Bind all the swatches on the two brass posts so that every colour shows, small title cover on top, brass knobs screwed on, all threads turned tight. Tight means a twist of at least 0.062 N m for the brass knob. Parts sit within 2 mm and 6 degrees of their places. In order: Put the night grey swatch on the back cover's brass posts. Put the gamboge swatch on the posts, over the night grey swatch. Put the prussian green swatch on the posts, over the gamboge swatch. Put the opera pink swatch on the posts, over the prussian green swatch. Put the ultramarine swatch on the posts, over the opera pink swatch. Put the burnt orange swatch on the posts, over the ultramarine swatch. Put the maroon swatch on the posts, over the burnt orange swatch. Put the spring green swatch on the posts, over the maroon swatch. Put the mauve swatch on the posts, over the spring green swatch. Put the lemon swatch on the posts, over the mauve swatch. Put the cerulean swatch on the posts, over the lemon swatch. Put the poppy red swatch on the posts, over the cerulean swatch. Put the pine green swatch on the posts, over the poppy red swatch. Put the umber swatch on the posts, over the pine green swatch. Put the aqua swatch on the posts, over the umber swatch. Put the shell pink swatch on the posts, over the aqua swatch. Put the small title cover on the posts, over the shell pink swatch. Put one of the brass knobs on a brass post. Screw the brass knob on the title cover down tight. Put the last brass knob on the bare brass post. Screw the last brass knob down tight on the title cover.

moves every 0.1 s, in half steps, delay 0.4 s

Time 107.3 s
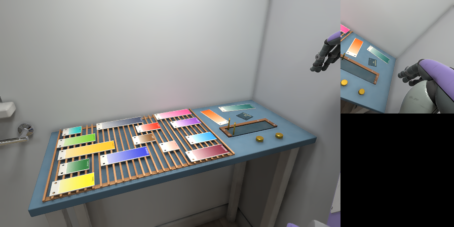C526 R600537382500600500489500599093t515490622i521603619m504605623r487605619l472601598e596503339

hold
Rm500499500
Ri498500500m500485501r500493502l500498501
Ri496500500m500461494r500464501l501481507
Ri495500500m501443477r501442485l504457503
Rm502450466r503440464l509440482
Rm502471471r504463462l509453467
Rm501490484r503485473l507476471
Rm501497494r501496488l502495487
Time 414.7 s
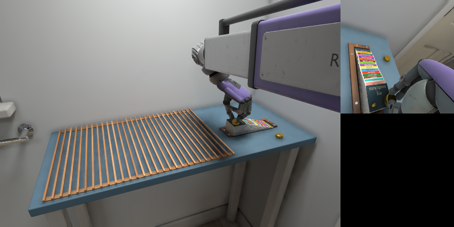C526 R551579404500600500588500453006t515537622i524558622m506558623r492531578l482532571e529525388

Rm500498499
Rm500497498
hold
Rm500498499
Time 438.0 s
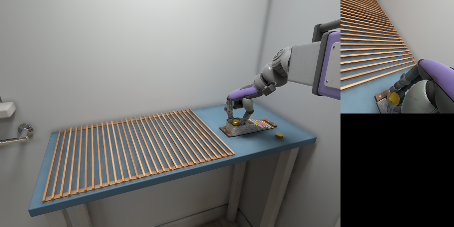C526 R552582403500600500422500562016t513531622i523563623m507563624r492529564l483531556e572526365

R500500498500544500500
R502500498500534498500t506515495m499490496
R500500500502520498500
hold
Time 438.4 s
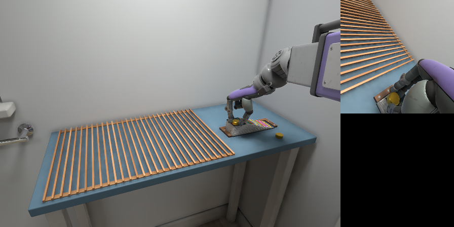C526 R552582403500600500432500573016t513531622i524563623m507563624r492529564l483531556e570526361

R502498498500502500500
hold
Rt507516495
R500500500
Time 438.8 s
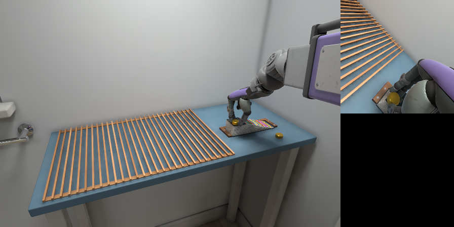C526 R552582403500600500451500587016t512531622i524562623m507563624r492529564l483531556e566526357

R500500500500504500500
R500500500500512500500
R500500498500522500500
R500498498500528500500
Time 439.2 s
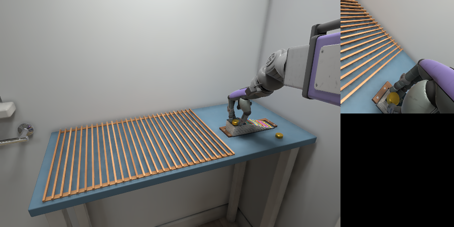C526 R552582403500600500451500587016t513531622i524563623m507563624r492529564l483531556e566526356

R500498498500528500500t508516495
R502500500502524500500
R502500500502518500500
hold
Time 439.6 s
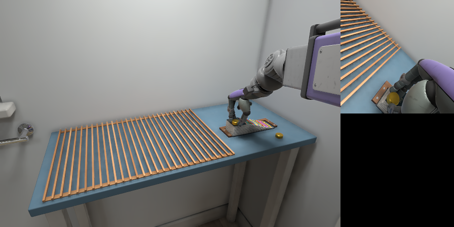C526 R552582403500600500460500592016t513531622i524563623m507563623r492529564l483531556e564526355

Rm499494497
hold
hold
Rt504508498i499496499m500497499r500500499
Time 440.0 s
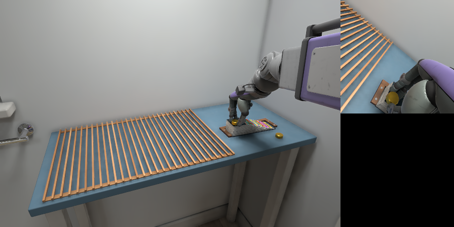C526 R552582403500600500473500596015t514531622i524563623m506560623r492529564l483531556e562526353

Rt500499500i500499500m501500500r500500499
Ri500501500m501501500r499500500
Rm500501500r499500500
Rt501500500i500501500m500501500r500500499
Rt501499500i500501500m500501500r500500499
Rt501495500i500504500m500505500r500500501l500500501
Rt501496500i500503500m500507500r500501505l500500502
Rt501498500m500505500r500501506l500500505
Rt501501500m500502500l500501510
R500498498r500502508l500501507
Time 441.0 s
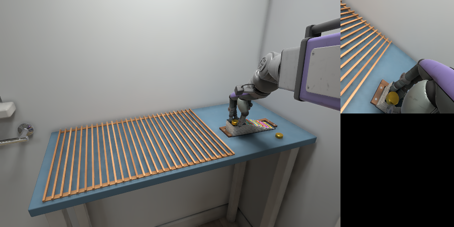C526 R552582403500600500474500597020t513529622i524565623m506563623r492529564l483531557e562526353

Rl500501505
R498494498r500501504
R498490498r499501503l500501505
R498486498
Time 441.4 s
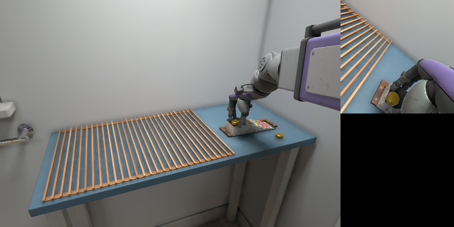C526 R552582403500600500474500597027t514526622i524568623m506569623r492529570l482531562e561526353

R500482500l500500502
R500482500l500500501
R500482500
R500488498
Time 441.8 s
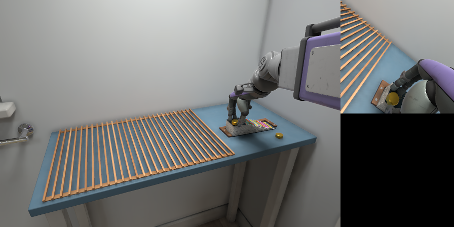C526 R551582403500600500474500597026t515527622i524568623m506569623r492531577l482532568e561525353

hold
hold
hold
R500496500500482500500
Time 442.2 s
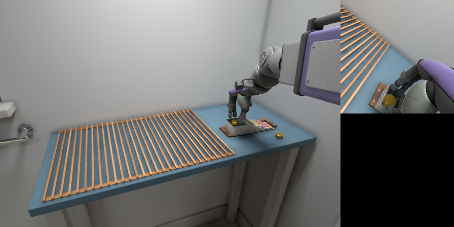C526 R551578403500600500474500597026t515527622i524568623m506569623r491532579l482532570e561522353

R500496500500462500500
R502496500500436500500
R502498500500420500500
R502500500500420500500
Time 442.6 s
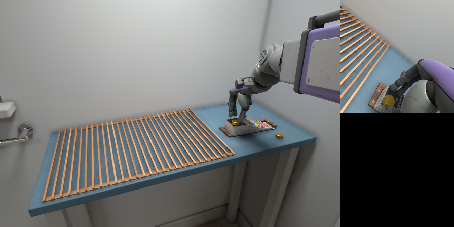C526 R551578403500600500473500596026t515527622i524568623m506569623r491532579l482532570e561522353

R502502500500432500500
R502506498500458502500
R500510498
R500514498
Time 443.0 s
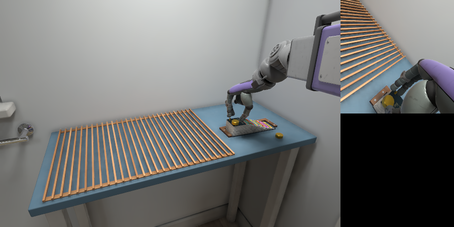C526 R551577403500600500435500576026t515527622i524568623m506569623r491532579l482532570e568522358

R500514498
R500514498
R500512498
hold
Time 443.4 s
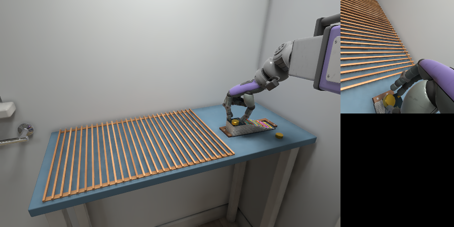C526 R551579403500600500418499558026t515527622i524568623m506569623r491532579l482532570e573524366

R500502500
hold
hold
hold
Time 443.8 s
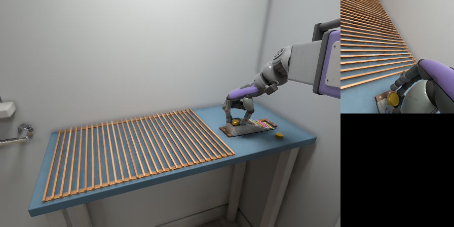C526 R551582403500600500419500558026t515527622i524568623m506569623r491532579l482532570e573526365

Rt500504500i500494500m500497500
Rt500506500i500493499m500495500
Ri500493499
Rt500500499i500498500m500495500
Rt500502499i499501500m500497500
Rt501510497i499497499m500497498r500499498l501500500
Rt502517494i499493498m500495497r501499496l501499496
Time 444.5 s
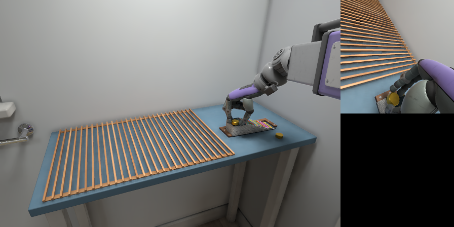C526 R551582403500600500419500558019t515530623i524563623m506565623r491532579l482532570e573526366

Rt502516495l502499496
Rm500494498r500499496l502499496
Rt501514496r500499496l501499496
Rr500499496l501499496
Rr500499496l501499496
Rr500499496l501500497
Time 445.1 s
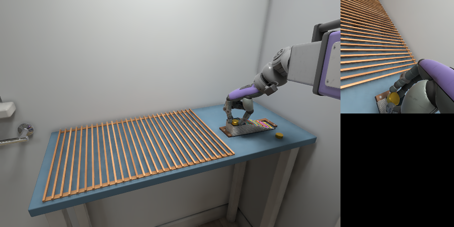C526 R551582403500600500419500558016t515531622i524563623m506564622r492531575l483531566e573526366

R500498498500502500500
R500500498500516500500r500499496l500500498
R500500498500530500500
R500500498500536500500r500499496l500500498
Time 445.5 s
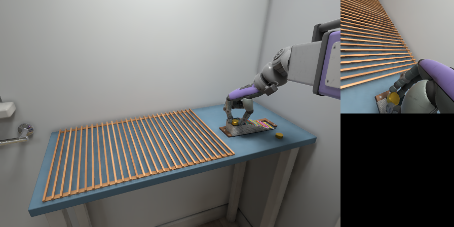C526 R551582403500600500419500558016t515531622i524563623m507564623r492530571l484530561e573526366

R500500498500536500500
R500500500500534498500t504513496i498494499m499493497r500500496l500501499
R500500500500530500500
R500500500500526500500t507515495i498493498m499491496
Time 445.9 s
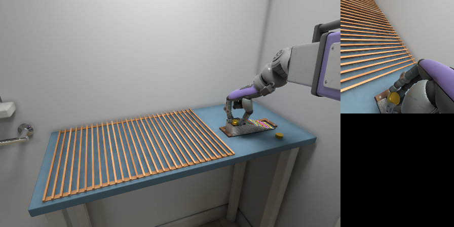C526 R551582403500600500429500570016t513532622i524562622m507564623r492528567l484530558e571526362

R500500500500524500500t507517494i498492498r500501498
R500498500500516498500t508519493i498491497m500490496
hold
R502498500502502500500i498492498
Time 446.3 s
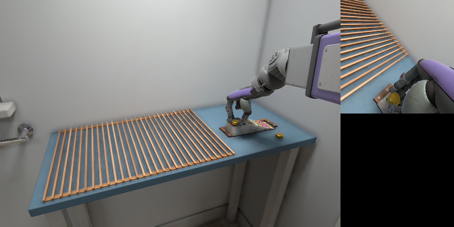C526 R551582403500600500445500583016t512532622i524562623m506564622r492528565l483531556e568526358

hold
hold
hold
Rt503510497i499495499m500495498r500500499
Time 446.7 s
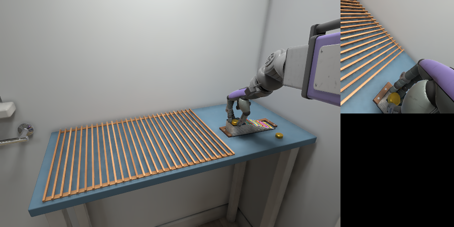C526 R551582403500600500450500587016t513532622i524562622m506564622r492529564l483531556e566526356

Rt499500500i500499500m500501500r500499500l500500499
Rt500499500i500501500r499500500l500500499
Rm500501500r500501500l500500501
R500500498t501500500i500501500r500501500l500500501
Rt501499500m500501500
Rt501497500i500504500m500503500
Ri500503500
Rm500501500r500500502l500500502
Rr499500507l500500508
Rt501500500r499501506l500500506
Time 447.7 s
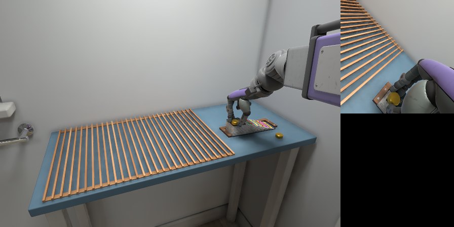C526 R551582403500600500451500587021t514529622i524565623m507566623r492529565l483531556e566526356

R502498500r499501506l500501508
R502494500r500502505
R502490500r500501503l500501505
R500486498i500501500r500501503
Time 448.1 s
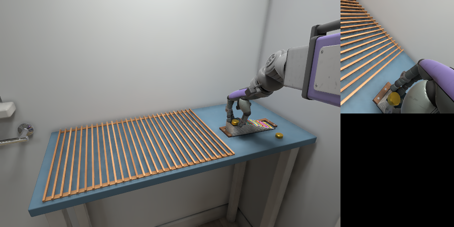C526 R551582403500600500451500587025t514527622i524567623m507568623r492529569l483531561e566526356

R500482498l500501502
R500482500r500500502l500501502
R500482500l500501502
R500488500l500500502
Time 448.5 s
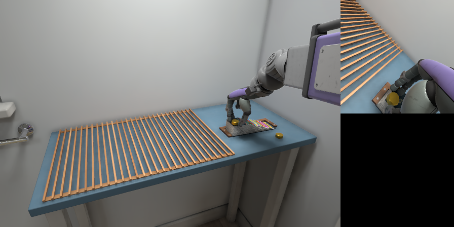C526 R551582403500600500451500587025t515527622i524567623m507568623r491531575l482532566e566526356

R500492498
hold
Rl500500501
hold
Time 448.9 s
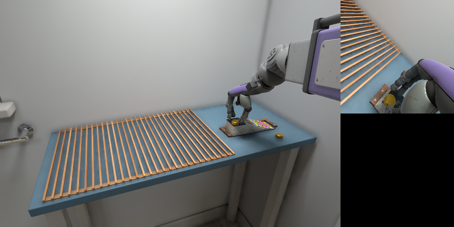C526 R551578403500600500451500587026t515527622i524568623m507568623r491531578l482533569e566523356

R500498500498498500500
R500498500500490500500
R500500500500484500500
R502504500500486500500
R502510500
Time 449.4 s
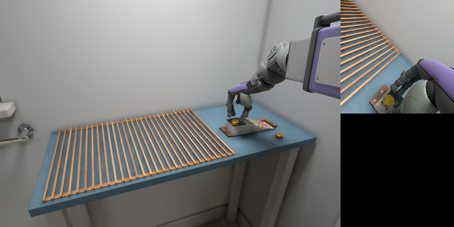C526 R551578403500600500451500587026t515527622i524568623m507568623r491531578l482532570e566522356

R500514498
R500516498
R500514498
R500512498
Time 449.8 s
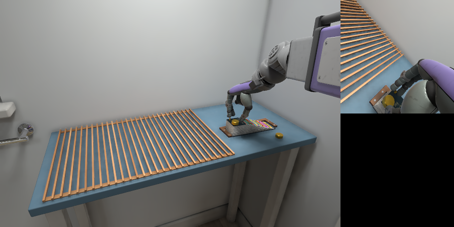C526 R551578403500600500444500583026t515527622i524568623m507568623r491531578l482532570e567523358

hold
R500502500
hold
hold
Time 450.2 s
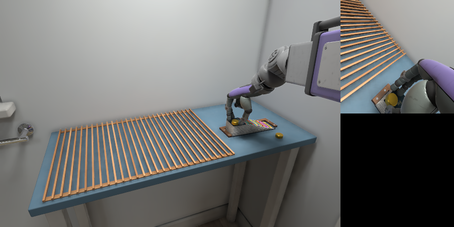C526 R551581403500600500444500583026t515527622i524568623m507568623r491531578l482532570e568525358

hold
Rt500504500i500495500m500497500
Rt500506500i500494500m500496501
Rt500506500i500493499m500496500
Rt500500499i500495499m500495500
Rt501505498i499498500m500498499r500500499
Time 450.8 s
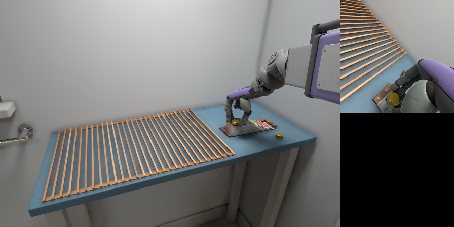C526 R551582403500600500444500583026t515527622i524568623m507568623r491531578l482532570e568526358

Rt501514495i498495499m499495498r500499496l501500498
Rt502522492i498492498m499492496l501499496
Ri498490497m499491496r500499496l502499496
Rr500499496l502499496
Rr500499496l502500496
Rr500499496l501499496
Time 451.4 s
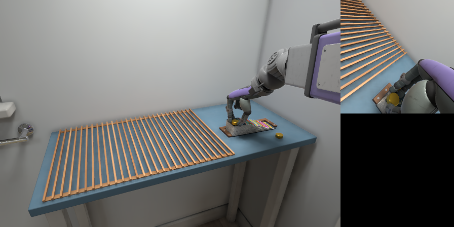C526 R551582403500600500444500583017t515531622i524563623m506563623r492531577l482532569e568526358

Ri499490498r500499496l501499496
Rr500499496l500500496
R502498500500502500500r500499496
R500500500500514500500r500499496
